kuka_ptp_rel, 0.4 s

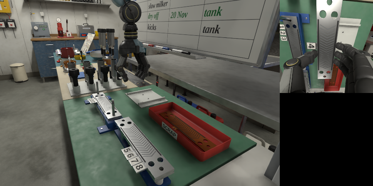R joints -11 64 -16 87 29 30 -13, 805 -7 151, 5 0 -100, 99 -15 5, 51, tips 0 -39 175, 30 36 178, 0 36 178, -30 36 178. Torso joints 749. Base. Camera 386 -614 380, 56 73 -40, 80 -60 1

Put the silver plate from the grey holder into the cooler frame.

PTP_REL {A1 2.77, A2 -6.25, A3 4.91, A4 17.21, A5 1.93, A6 -12.13, A7 -5.67}
GRIP(37.1)
SET_torso({t1 0.9})
